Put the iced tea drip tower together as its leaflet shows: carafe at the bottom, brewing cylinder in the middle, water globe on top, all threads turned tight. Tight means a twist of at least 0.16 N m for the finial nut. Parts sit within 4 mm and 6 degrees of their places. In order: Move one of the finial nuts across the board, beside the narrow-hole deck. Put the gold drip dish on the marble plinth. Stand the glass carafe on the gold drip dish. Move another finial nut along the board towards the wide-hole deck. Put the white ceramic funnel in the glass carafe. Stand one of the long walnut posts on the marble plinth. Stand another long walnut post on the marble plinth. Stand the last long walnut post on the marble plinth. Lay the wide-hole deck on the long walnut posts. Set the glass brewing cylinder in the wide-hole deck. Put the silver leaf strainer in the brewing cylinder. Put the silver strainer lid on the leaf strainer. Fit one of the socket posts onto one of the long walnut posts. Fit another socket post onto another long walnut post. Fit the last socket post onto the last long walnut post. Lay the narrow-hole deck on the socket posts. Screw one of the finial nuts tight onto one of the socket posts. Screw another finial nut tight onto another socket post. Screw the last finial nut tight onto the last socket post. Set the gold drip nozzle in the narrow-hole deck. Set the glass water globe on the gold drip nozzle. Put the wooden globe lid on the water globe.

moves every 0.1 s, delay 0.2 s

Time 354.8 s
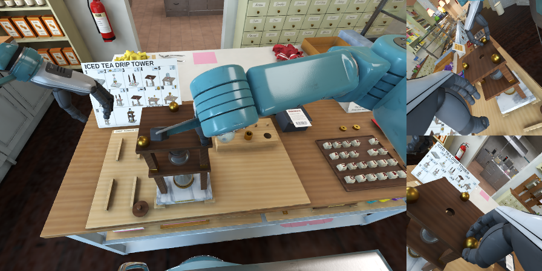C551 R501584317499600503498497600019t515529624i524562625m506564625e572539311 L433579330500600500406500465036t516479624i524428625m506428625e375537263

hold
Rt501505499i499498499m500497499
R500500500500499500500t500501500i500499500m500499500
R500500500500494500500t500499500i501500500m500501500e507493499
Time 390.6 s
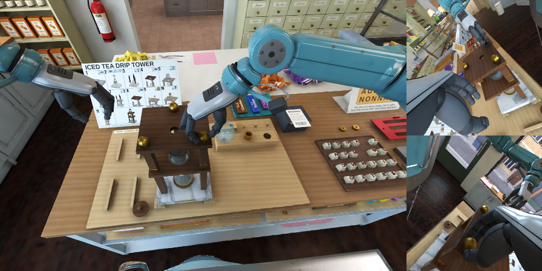C551 R501584317497600500401497488024t511529623i525566625m505569625e595542304 L433580330500600500406500465036t516479624i524428625m506428625e375537263

Rt503495500m501501500
Rt502499501i499501501
hold
hold
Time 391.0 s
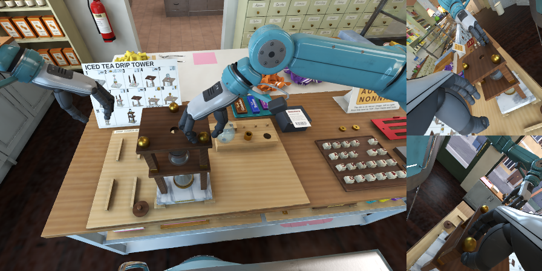C551 R501584317497600500401497488035t515522625i524572626m506572625e595542304 L433580330500600500406500465036t516479624i524428625m506428625e375537263

hold
R500500500500497500500t500502500i500499500
R500501501500481500500i500498500m500498501
R500501501500464500500
R499500501500456500500m500499500e467505513
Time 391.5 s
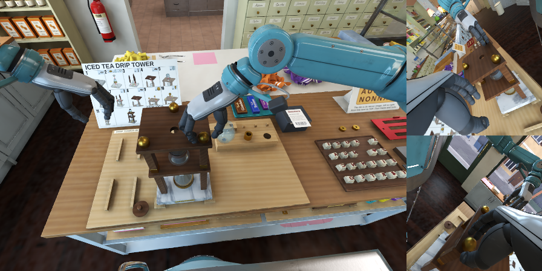C551 R501584317498600500403498477033t515523625i524571626m506572625e593543305 L433580330500600500406500465036t516479624i524428625m506428625e375537263

R499500500500458500500
R499499500500473500500
Rt500503500i500496500m500497500
Rt500509500i500491500m500491500
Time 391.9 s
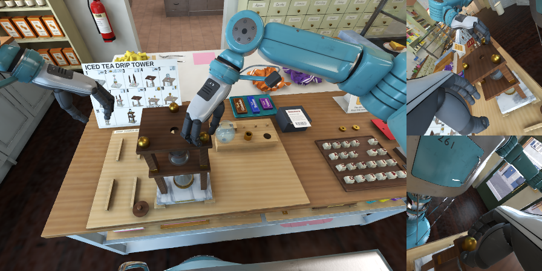C551 R501584317498600498430497429031t515524625i524570626m506570625e581545309 L433580330500600500406500465036t516479624i524428625m506428625e375537263

Rt500504499i500498499m500499499
R500500500500500500500t501514496i499493498m500494498
Rt502524491i498489496m499490495
Rt503526490i498486496m499487495
Rt502520493i498490497m500490496
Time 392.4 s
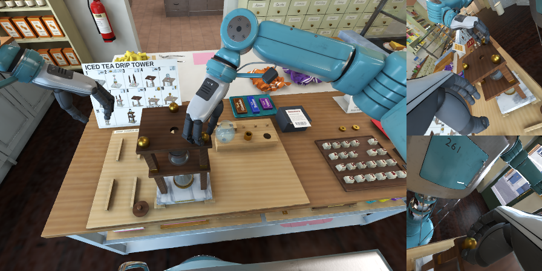C551 R501584317498600498430497429019t515531623i524564625m506565624e580545309 L433580330500600500406500465036t516479624i524428625m506428625e375537263

hold
Rm500491497
Rt501520493i499490497
hold
R500500500500501500500
R500500500500507500500
R500500500500513500500
R500500500500516500500
R500500500500517500500
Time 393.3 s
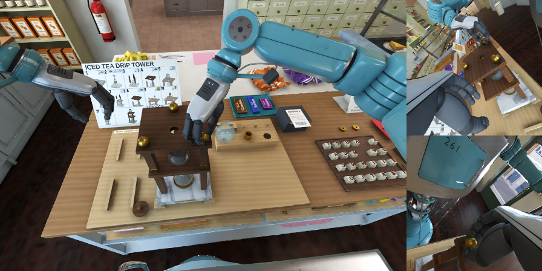C551 R501584317498600498425497434018t515531624i524564625m506565625e583545308 L433580330500600500406500465036t516479624i524428625m506428625e375537263

R499500500500517500500t504521493i498490497m500489496e513494496
R499500500500517500500t506524491i497489496m500487494
R500499500500518500500t508527490i497487496m499485494
R500499500500516500500t509528488i497487495
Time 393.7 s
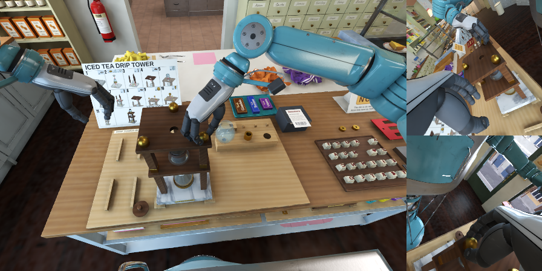C551 R501584317498600499411497454018t511531623i525563625m507566625e589543306 L433580330500600500406500465036t516479624i524428625m506428625e375537263

R500499500500510500500i497486495
hold
hold
Rt512528489m500486494
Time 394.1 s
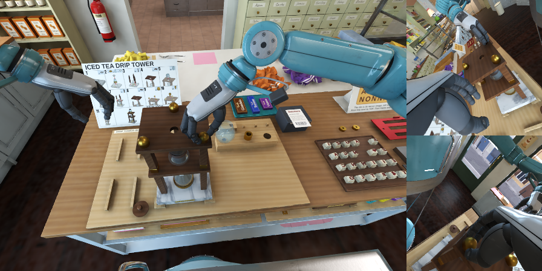C551 R501584317497600499404497471017t510532623i524563625m506565625e592543305 L433580330500600500406500465036t516479624i524428625m506428625e375537263

hold
Rt506515496i498493498m500493497
Rt499500500i500499500m499500500
Rt500499500i500501500m500501500
Ri500502500m500502500
Rt501499500i500502500m500502500
Rt501498500i500503500m500503500
Rt503492500i500507500m500505500
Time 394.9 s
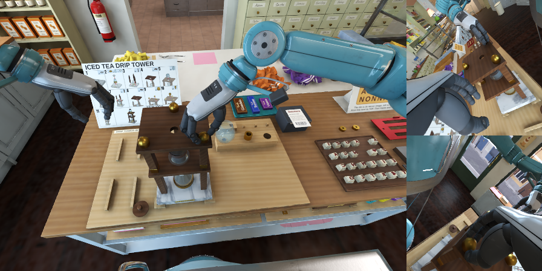C551 R501584317497600499404497471023t509529623i525566625m506567625e592543305 L433580330500600500406500465036t516479624i524428625m506428625e375537263

Rt504493500i499506500
Rt504495500i499503500m501502500
Rt503499501
Rt502500501
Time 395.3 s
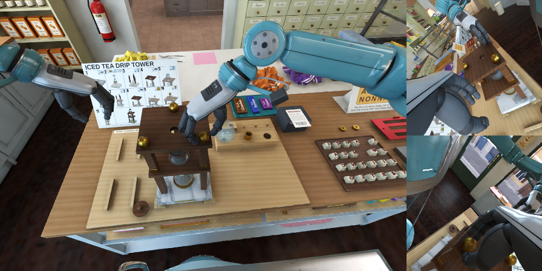C551 R501584317497600499404497471035t513522624i524572625m506572625e592543305 L433580330500600500406500465036t516479624i524428625m506428625e375537263

hold
hold
R500494500
R500486501
R501479501500501500500
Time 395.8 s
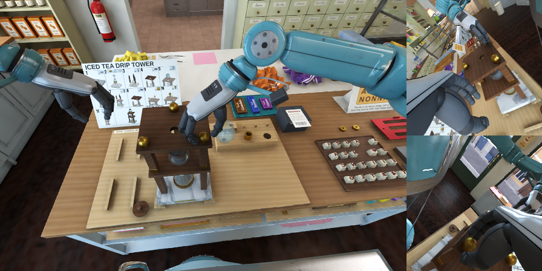C551 R501583317498600499404497471035t515522624i524572625m507572625e592542305 L433580330500600500406500465036t516479624i524428625m506428625e375537263

R503476503500503500500t500497500i500503500m500503500
R507480508500504500500t500492500i500508500m500508500
R512488514500505500500
R519498522500508499500
